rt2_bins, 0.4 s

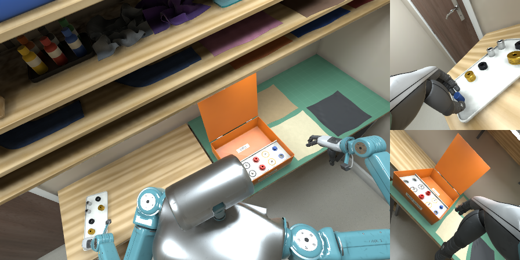R 471 -327 262, 0 0 -100, 63 78 0, 96, tips 15 -12 123, 21 106 124, 4 106 125. L -136 620 30, 7 19 -98, 44 -89 -15, 26, tips 15 -26 124, 22 -67 125, 4 -67 126. Base. Camera -56 -77 1178, 48 29 -83, 29 -94 -16

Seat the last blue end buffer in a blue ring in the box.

0 128 128 128 128 128 128 0 128 128 128 128 128 128 128 128 128 128 128 128 128 128 128 221 128 125 128 128 133 128 128 134 128 128 128 128
